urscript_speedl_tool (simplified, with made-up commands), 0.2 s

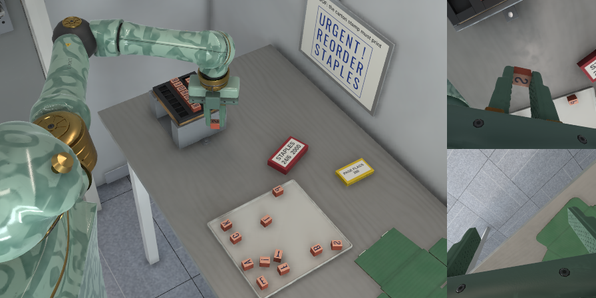R 105 804 143, 0 100 0, 2 0 100, 110. L -16 928 915, 2 100 -1, 100 -2 -8, 21. Base. Camera 1066, 0 75 66, 100 0 0

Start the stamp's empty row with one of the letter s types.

right: speedl(in_tool([0.000, 0.000, 0.000, 0.00, 0.00, 0.00]), a=5)
right: rq_move(0)
left: speedl(in_tool([0.158, -0.209, -0.002, 0.00, 0.01, -1.41]), a=5)
left: rq_move(255)
set_base([0.000, 0.000, 0.00])
